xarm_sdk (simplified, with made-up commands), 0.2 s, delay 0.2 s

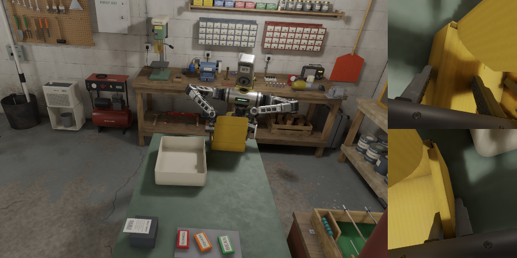R 528 -167 881, 45 7 -89, 16 -99 0, 9. L 481 44 937, 45 -24 -86, 16 -92 34, 62. Base. Camera 2134 28 1926, -85 -18 -50, -23 97 5
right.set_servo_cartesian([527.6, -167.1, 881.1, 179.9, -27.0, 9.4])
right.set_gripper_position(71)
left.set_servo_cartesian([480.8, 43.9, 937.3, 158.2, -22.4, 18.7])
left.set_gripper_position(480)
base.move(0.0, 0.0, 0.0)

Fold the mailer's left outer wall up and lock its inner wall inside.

right.set_servo_cartesian([530.1, -166.8, 864.0, 180.3, -28.1, 8.9])
right.set_gripper_position(51)
left.set_servo_cartesian([485.3, 46.4, 911.9, 162.2, -23.5, 17.0])
base.move(0.0, -0.1, 0.0)
